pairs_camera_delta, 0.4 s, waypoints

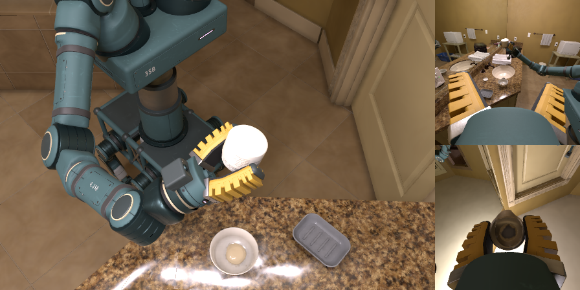R 37 12 557, 81 -51 -28, -31 -78 54, 49. L 302 -367 771, -55 72 -42, -83 -40 39, 87. Camera 890, 2 -57 -82

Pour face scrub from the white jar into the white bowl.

R: position x=-4 y=+103 z=+144 rotation rx=+0.4 ry=+0.4 rz=-0.3 grip=-9 | L: position x=-1 y=+1 z=-1 rotation rx=+0.1 ry=+0.0 rz=-0.1
